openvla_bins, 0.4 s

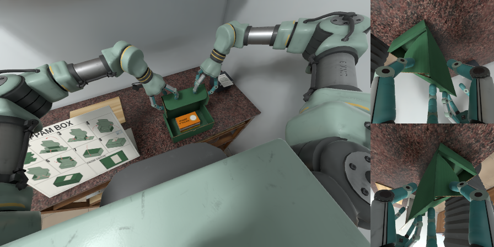R 74 -172 617, -36 63 69, 37 78 -51, 73, tips 0 -43 147, 41 24 147, -38 19 147. L -83 -117 584, 39 36 85, -38 -77 51, 72, tips 0 43 147, 42 -24 147, -37 -20 147. Base. Head -20 59. Camera 1479, 0 -51 -86

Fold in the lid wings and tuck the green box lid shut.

134 139 124 139 121 125 103 128 128 128 126 127 127 129 129 128 133 140 124 140 126 135 123 128 128 128 125 130 127 128 127 128 128 128 128 128 128
